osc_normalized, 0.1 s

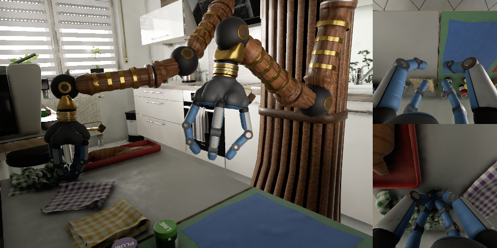R 861 -229 780, 10 0 -99, 71 70 7, 5, tips 0 -12 179, 12 0 179, 0 13 179, -13 0 179. L 604 186 898, 26 0 -97, -68 71 -18, 60, tips 0 40 179, 40 0 179, 0 -40 179, -40 0 179. Base. Camera 1007 630 1100, -58 -79 -22, -80 60 -5

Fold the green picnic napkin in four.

[-0.024, 0.020, -0.002, 0.000, 0.000, 0.000, 0.97, 0.000, 0.000, 0.000, 0.000, 0.000, 0.000, 0.000, 0.000, 0.000, 0.000, 0.000, 0.000, 0.000, 0.000, 0.000, 0.000, 0.000, 0.000, 0.38, 0.000, 0.000, 0.000, 0.000, 0.000, 0.000, 0.000, 0.000, 0.000, 0.000, 0.000, 0.000, 0.000, 0.000, 0.000]
